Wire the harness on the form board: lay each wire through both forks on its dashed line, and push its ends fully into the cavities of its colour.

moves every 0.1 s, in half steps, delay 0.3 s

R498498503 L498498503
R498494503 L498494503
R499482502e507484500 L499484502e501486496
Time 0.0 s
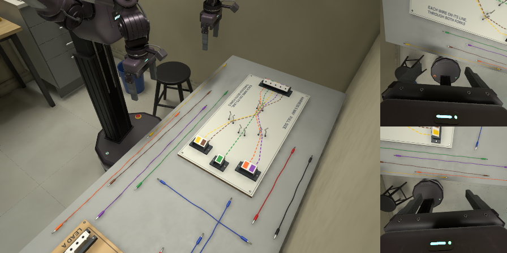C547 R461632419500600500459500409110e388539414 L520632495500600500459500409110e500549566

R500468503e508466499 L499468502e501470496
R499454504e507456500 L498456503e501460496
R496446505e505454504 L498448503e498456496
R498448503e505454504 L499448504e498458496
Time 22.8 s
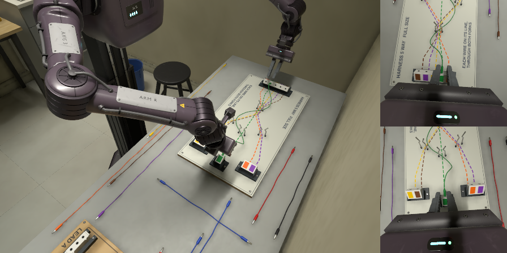C547 R525668383527587540582500443015e435577349 L589668486472587460418500557015e546568543

R401492455489500509500 L420490471512502494500
R404498455489500509500 L422498471512500494500
R405504453489500509500 L424504472510500493500
R403506454489500509500 L421504472511500491500
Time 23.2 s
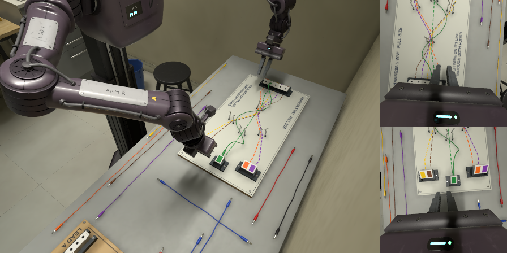C547 R505663374523592532582500443015e418570345 L573663480478592468418500557015e542565552

R400506454489500509500 L420504471511500491500
R398506453489498509500 L420506471511500491500
R403508454489498509500 L424508472512500494500e522500464
R407510454489500509500 L426508473512500494500e524506453
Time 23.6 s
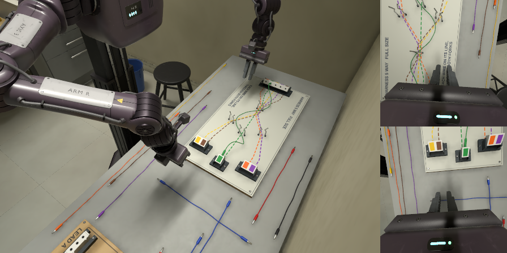C547 R484664363517596524582500442015e402567345 L556664473484596477418500557015e542566552

R413510459489500509500 L432508475510500493500e523510452
R417510461490500507500 L432512478510502493500
R420514464490500507500 L437516478510502493500
R422522465490500507500 L437522478509500494500
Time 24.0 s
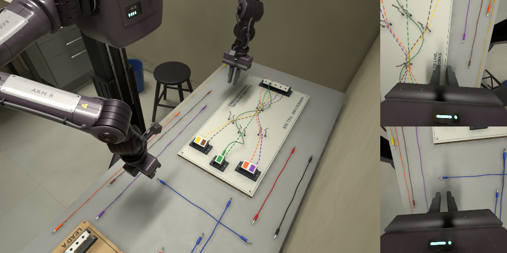C547 R463666353510598515582500443015e388565349 L540666467490598485418500557015e546568543

R423534463490500507500 L438534480509500494500
R423540463490500507500 L440542481509500494500
R428544467491500506500 L444546481508500493500
R438542472492500504500 L450544483506500495500
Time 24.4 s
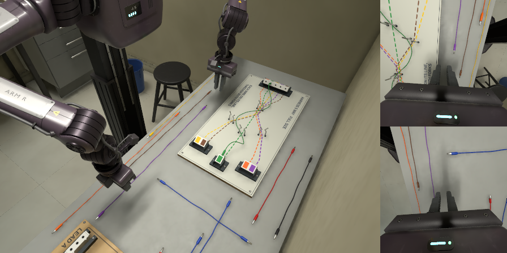C547 R445670344505600508582500443015e379564353 L526670461495600493418500557015e551573529

R453532480492500504500 L463534490505500496500
R470522490 L476522495504500498500
R487510498 L490510500
R497500500
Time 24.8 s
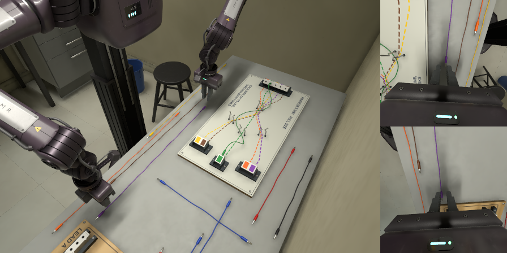C547 R431680337501600502582500443015e375564355 L514680457499600499418500557015e551581514

L500500503
hold
hold
hold
